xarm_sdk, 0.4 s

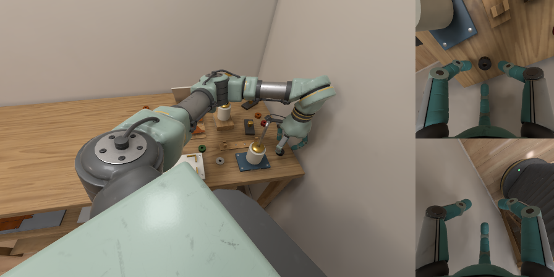R 124 -491 114, 0 0 -100, 0 100 0, 56, tips 0 -36 147, 31 18 147, -31 18 147. L 530 165 56, 2 -2 -100, 43 90 -1, 56, tips 0 36 146, 31 -18 147, -31 -18 147. Base. Head 52 51. Camera 71 59 544, 39 50 -77, 79 -61 0
right.set_servo_cartesian([124.4, -490.7, 114.2, -179.9, -0.1, -180.0])
right.set_gripper_position(334)
right.move_thumb(0.0, -36.0, 146.5)
right.move_index(31.2, 17.9, 146.6)
right.move_middle(-31.2, 17.9, 146.6)
left.set_servo_cartesian([529.8, 165.3, 56.5, -179.7, 1.6, 154.8])
left.set_gripper_position(332)
left.move_thumb(0.0, 35.8, 146.5)
left.move_index(30.8, -17.9, 146.9)
left.move_middle(-31.0, -17.9, 146.9)
base.move(0.0, 0.0, 0.0)
head.move(52.1, 50.7)

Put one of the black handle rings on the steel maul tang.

right.set_servo_cartesian([124.2, -490.8, 114.3, -179.9, 0.0, -180.0])
right.set_gripper_position(332)
right.move_thumb(0.0, -35.6, 146.7)
right.move_index(31.6, 17.6, 146.8)
right.move_middle(-31.6, 17.6, 146.7)
left.set_servo_cartesian([529.7, 165.5, 48.7, -179.6, 2.0, 155.0])
left.move_thumb(0.0, 36.2, 146.5)
left.move_index(31.1, -18.2, 146.9)
left.move_middle(-31.2, -18.2, 147.0)
